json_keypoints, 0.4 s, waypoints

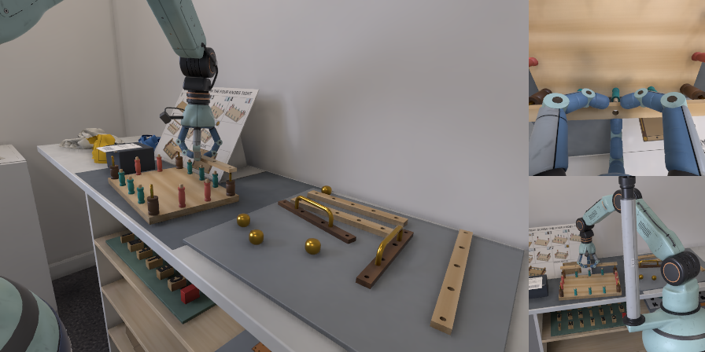R 482 326 78, -3 1 -100, 61 79 -1, 24, tips 0 -20 131, 15 5 130, -21 11 132. Base. Camera 33 -362 284, 69 66 -30, 70 -71 3
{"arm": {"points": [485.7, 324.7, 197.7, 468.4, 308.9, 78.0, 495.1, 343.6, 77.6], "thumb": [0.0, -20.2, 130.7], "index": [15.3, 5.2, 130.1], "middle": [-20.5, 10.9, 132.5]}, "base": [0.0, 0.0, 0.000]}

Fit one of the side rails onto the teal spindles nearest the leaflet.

{"arm": {"points": [485.7, 323.9, 195.8, 473.1, 314.5, 75.9, 490.7, 337.4, 75.8], "thumb": [0.0, -17.6, 129.1], "index": [9.4, 9.1, 128.1], "middle": [-11.5, 3.9, 126.5]}, "base": [-0.2, -0.2, 0.000]}
